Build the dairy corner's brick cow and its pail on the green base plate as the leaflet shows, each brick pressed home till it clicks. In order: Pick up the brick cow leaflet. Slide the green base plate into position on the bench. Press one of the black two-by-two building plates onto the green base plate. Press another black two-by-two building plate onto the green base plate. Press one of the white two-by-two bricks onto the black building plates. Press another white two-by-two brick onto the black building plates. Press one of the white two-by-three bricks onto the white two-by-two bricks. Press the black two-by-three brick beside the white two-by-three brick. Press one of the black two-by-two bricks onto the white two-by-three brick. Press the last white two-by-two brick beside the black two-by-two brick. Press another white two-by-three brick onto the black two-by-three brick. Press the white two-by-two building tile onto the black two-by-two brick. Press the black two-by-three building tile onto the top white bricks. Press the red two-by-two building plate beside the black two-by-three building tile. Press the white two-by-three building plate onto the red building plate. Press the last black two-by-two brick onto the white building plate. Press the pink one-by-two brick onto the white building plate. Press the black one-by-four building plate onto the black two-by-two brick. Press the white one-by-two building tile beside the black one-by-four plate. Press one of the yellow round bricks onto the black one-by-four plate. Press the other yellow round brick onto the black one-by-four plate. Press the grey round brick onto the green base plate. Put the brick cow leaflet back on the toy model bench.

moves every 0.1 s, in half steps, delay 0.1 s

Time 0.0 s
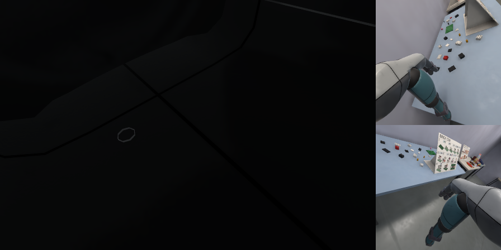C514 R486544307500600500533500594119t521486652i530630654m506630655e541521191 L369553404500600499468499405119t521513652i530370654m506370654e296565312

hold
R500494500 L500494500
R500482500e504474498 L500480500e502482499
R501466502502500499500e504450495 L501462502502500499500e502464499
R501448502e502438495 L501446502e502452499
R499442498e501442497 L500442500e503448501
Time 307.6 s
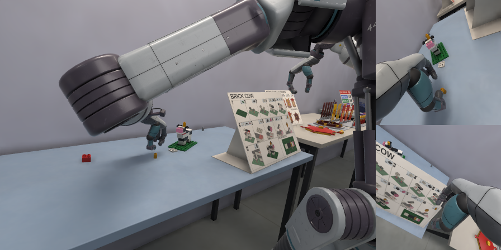C514 R644515549515598484436522574044t521526653i530590655m505591654e751488488 L471589488500600500467500406022t524471633i525412635m508446593e465516353

L490550496t500496500i500505500
L496544499t500497500i501505500
L499526501t500498500i501505500
Lt500498500i501505500
L500500500t500498500i500505500
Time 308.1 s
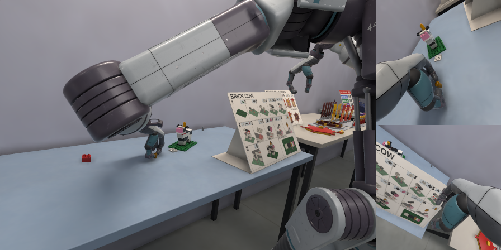C514 R644516549515598484436522574044t521526653i530590655m505591654e751488488 L470599487500600500467500406013t524466633i526420636m508446593e466519355

Lt500497500i500505500
Lt500497500i501505500
Lt500496500i501505500
Lt500496500i501505500
Lt500496500i500505500
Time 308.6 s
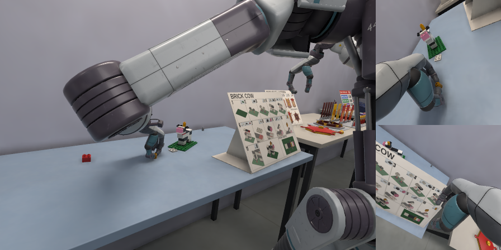C514 R644516549515598484436522574044t521526653i530590655m505591654e751488488 L470599487500600500467500406005t524462633i527428636m508446593e466519355

Lt500499499i500502499
Lt501494496i501507495m500500497
L500496500t501488494i502511493m500501496
L500478500t501487494i502512493
L501452501t501487495i502513494m500500496
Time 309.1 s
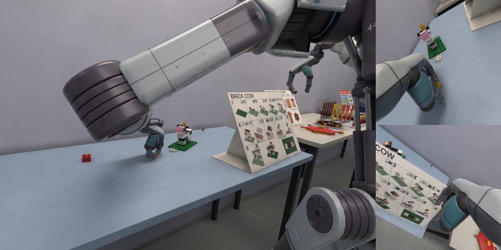C514 R644516549515598484436522574044t521526653i530590655m505591654e751488488 L470598487500600500467500406001t524460632i527430635m508446590e466519355

L504424504t502487495m500500496
L507404507501502499500m500500496
L508402511501504499500m500500496
L513412518501504499500
L517426528501504499500m500500496
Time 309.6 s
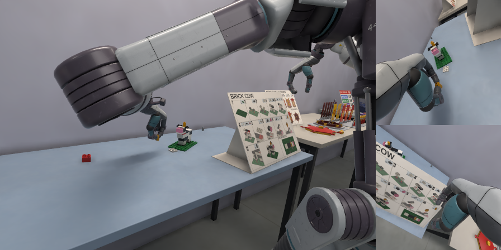C514 R644515549515598484436522574044t521526653i530590655m505591654e751488488 L471576489500600501466501406001t524460633i527431635m509446584e463513353

L520440537501504499500
L525458551501504499500m500499497
L534474565501504499500
L544482583503504497500
L548482596503504497500m500499499
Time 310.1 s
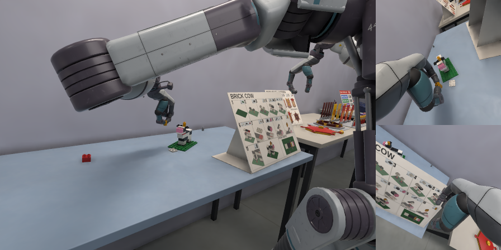C514 R644515549515598484436522574044t521526653i530590655m505591654e751488488 L478564502501600503463503407002t524460633i527431635m509445580e455508364

L547484592
L541486581504502499500
L537490571504502499500e472466579
L532494561504502499500e474460571
L527498552504502499500
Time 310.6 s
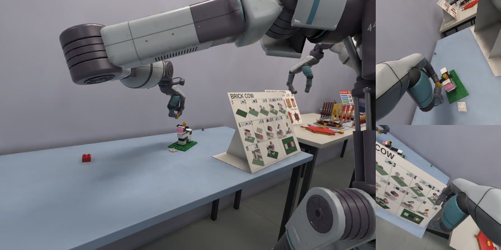C514 R644516549515598484436522574044t521526653i530590655m505591654e750489488 L489560525502600504460505408002t524460633i527431635m509444579e444499390

L523502548
L518514538
L513524527
L507522513
hold
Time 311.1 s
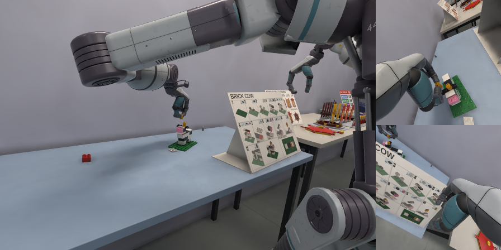C514 R644516549515598484436522574044t521526653i530590655m505591654e751489488 L495563536503600505459506409002t524460633i527431635m509444579e444501402

L500500500
hold
hold
L499508499
L499520499497500500500
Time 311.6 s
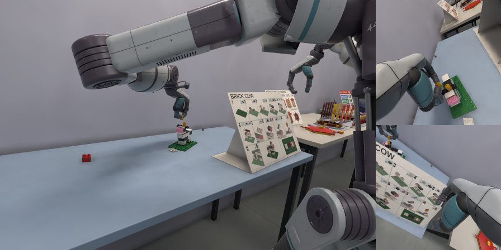C514 R644515549515598484436522574044t521526653i530590655m505591654e751489488 L495564536503600506459506409002t524460633i527431635m509444579e445503402

L499526499494500500500
L500526500
L500518500
hold
hold
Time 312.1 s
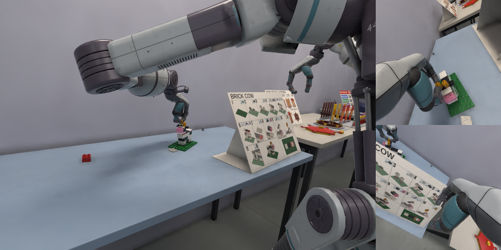C514 R644516549515598484436522574044t521526653i530590655m505591654e751489488 L495569536503600503459504409002t524460633i527431635m509444579e446506403

hold
L501500499499500501500
L503502497497500500500
hold
hold
hold
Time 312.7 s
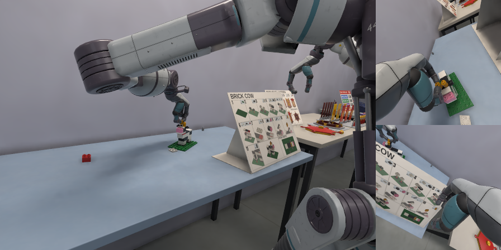C514 R644516549515598484436522574044t521526653i530590655m505591654e751489488 L495570535503600502459503409002t524460633i527431635m509444579e446506403

L501500499
L501502499
L503504500
L501504501
L500504503
L500506503
